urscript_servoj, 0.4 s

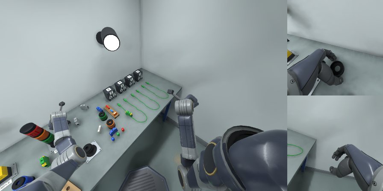R joints 39 5 -29 123 -33 -85 51, 424 -380 1012, 31 -15 -94, 36 -90 26, 28, tips 15 26 124, 24 68 125, 7 69 125, -10 40 66, -21 39 59. L joints 17 41 15 42 -39 -52 76, 608 502 818, 29 -3 -96, -9 -100 0, 69, tips 15 -5 124, 23 -89 125, 6 -89 125, -10 -40 66, -21 -40 59. Torso joints 656. Base. Camera 111 -19 1517, 66 -17 -73, -25 -97 0
servoj([0.6737, 0.0844, -0.5002, 2.1511, -0.5783, -1.4912, 0.8974]) # right
rq_move(182) # right
set_thumb([0.015, 0.026, 0.124]) # right
set_index([0.024, 0.068, 0.125]) # right
set_middle([0.007, 0.069, 0.125]) # right
set_ring([-0.010, 0.040, 0.066]) # right
set_little([-0.021, 0.039, 0.059]) # right
servoj([0.2947, 0.7150, 0.2575, 0.7277, -0.6859, -0.9060, 1.3271]) # left
rq_move(73) # left
set_thumb([0.015, -0.005, 0.124]) # left
set_index([0.023, -0.089, 0.125]) # left
set_middle([0.006, -0.089, 0.125]) # left
set_ring([-0.010, -0.040, 0.066]) # left
set_little([-0.021, -0.040, 0.059]) # left
set_torso([0.656])
set_base([0.000, 0.000, 0.0000])

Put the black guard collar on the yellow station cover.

servoj([0.6730, 0.0852, -0.5007, 2.1502, -0.5790, -1.4919, 0.8984]) # right
set_index([0.023, 0.068, 0.125]) # right
set_little([-0.021, 0.039, 0.060]) # right
servoj([0.2966, 0.7165, 0.2560, 0.7162, -0.6903, -0.8965, 1.3350]) # left
rq_move(98) # left
set_thumb([0.015, -0.010, 0.124]) # left
set_index([0.024, -0.083, 0.125]) # left
set_middle([0.006, -0.084, 0.125]) # left
set_ring([-0.009, -0.040, 0.066]) # left
set_little([-0.021, -0.040, 0.060]) # left
set_base([0.000, 0.000, 0.0002])
